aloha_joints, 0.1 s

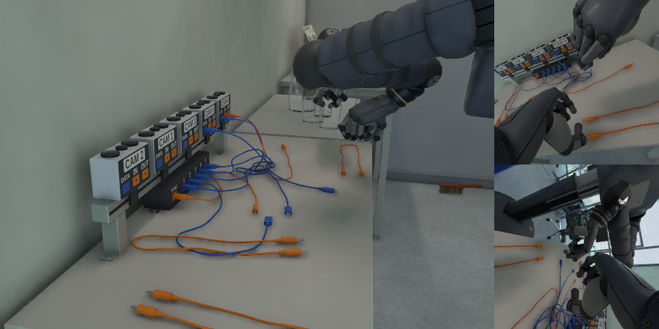R joints 67 48 -73 86 129 -82 -131, 492 -147 154, 20 55 -81, -88 47 10, 12, tips 17 28 106, 18 66 108, 7 44 74, -10 40 66, -22 39 60. L joints 71 -9 -103 104 38 -115 151, 381 -118 88, 19 -18 -97, -81 -58 -5, 10, tips 18 -29 106, 18 -65 107, 7 -44 74, -10 -40 66, -21 -39 60. Torso joints 725. Base. Camera -19 980 397, 52 -79 -31, -83 -55 1
[1.235, -0.163, -1.790, 1.823, 0.655, -2.009, 2.632, 0.11, 0.018, -0.029, 0.106, 0.018, -0.065, 0.107, 0.007, -0.044, 0.074, -0.010, -0.040, 0.066, -0.021, -0.039, 0.060, 1.174, 0.842, -1.269, 1.505, 2.254, -1.433, -2.287, 0.13, 0.017, 0.028, 0.106, 0.018, 0.066, 0.108, 0.007, 0.044, 0.074, -0.010, 0.040, 0.066, -0.022, 0.039, 0.060, 0.725, 0.000, 0.000, 0.000]

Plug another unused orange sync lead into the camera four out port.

[1.137, -0.228, -1.867, 1.706, 0.590, -2.011, 2.803, 0.11, 0.018, -0.029, 0.106, 0.018, -0.065, 0.107, 0.007, -0.043, 0.073, -0.010, -0.041, 0.067, -0.020, -0.039, 0.059, 1.145, 0.794, -1.250, 1.462, 2.291, -1.516, -2.436, 0.13, 0.017, 0.027, 0.106, 0.018, 0.066, 0.108, 0.007, 0.044, 0.073, -0.010, 0.040, 0.066, -0.021, 0.039, 0.059, 0.726, 0.000, 0.000, 0.000]
